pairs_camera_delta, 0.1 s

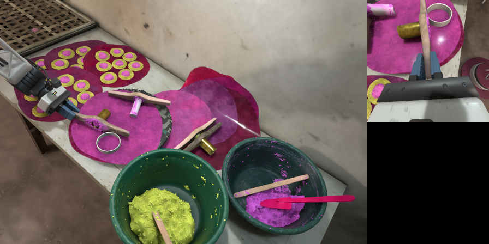R -390 -30 985, 74 63 22, -30 61 -74, 14. Camera 857, 10 -63 -77

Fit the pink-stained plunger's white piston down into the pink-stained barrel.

position x=+2 y=-2 z=-1 rotation rx=-1.8 ry=-0.8 rz=+0.4 grip=-4
